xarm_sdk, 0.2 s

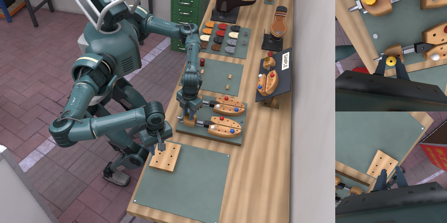R 392 -396 130, 0 0 -100, -67 -74 0, 26. L 440 -132 64, 0 0 -100, 90 -44 0, 25. Base. Camera 651 -991 1058, -23 63 -74, 94 33 -1
right.set_servo_cartesian([392.5, -396.3, 130.3, -180.0, 0.0, -42.0])
right.set_gripper_position(197)
left.set_servo_cartesian([440.0, -131.8, 64.4, 179.9, 0.0, 63.6])
left.set_gripper_position(196)
base.move(0.0, 0.0, 0.0)

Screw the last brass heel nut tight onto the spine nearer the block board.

right.set_servo_cartesian([392.4, -396.2, 130.3, -180.0, 0.0, -41.9])
left.set_servo_cartesian([440.1, -131.7, 67.2, 179.8, 0.0, 63.7])
left.set_gripper_position(126)
base.move(0.3, 0.0, 0.0)
